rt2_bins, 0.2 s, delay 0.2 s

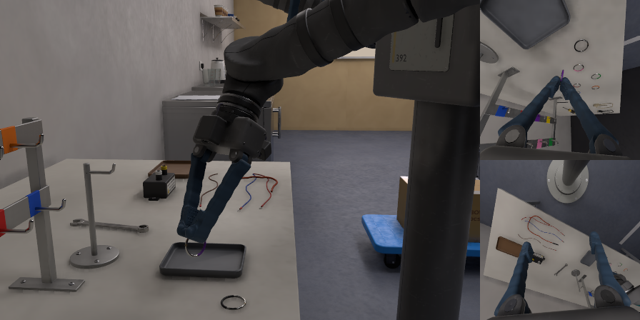R 327 -94 371, 0 0 -100, -19 98 0, 124. L 694 248 103, 47 25 -85, -40 91 5, 1. Camera 831 778 326, -35 -91 -23, -93 36 -1

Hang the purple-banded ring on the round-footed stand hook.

0 128 128 128 128 128 128 0 133 112 140 148 110 129 254
